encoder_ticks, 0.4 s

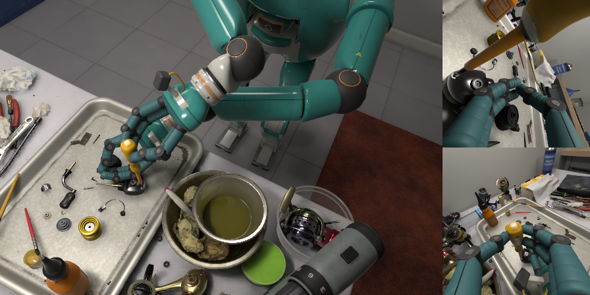R joints 150 17 -113 44 -108 79 7, 784 -20 902, 72 -45 -52, -57 -82 -8, 16, tips 0 -18 145, 12 15 145, -12 15 146. L joints 116 35 -76 70 -155 35 36, 796 -95 782, 81 -46 -35, 1 -60 80, 0, tips 0 8 144, 12 -1 145, -12 -2 146. Torso joints 230. Camera 1026 223 1375, -55 -20 -81, -46 88 9
3752,2245,766,2543,824,2944,2132,16,0,-18,145,12,15,145,-12,15,146,3371,2445,1182,2849,283,2441,2457,0,0,8,144,12,-1,145,-12,-2,146,230

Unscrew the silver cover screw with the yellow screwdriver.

3745,2238,768,2525,826,2941,2120,1,0,5,134,12,-5,137,-12,-1,139,3362,2442,1187,2844,268,2436,2467,0,0,6,144,12,-2,145,-12,-2,146,230
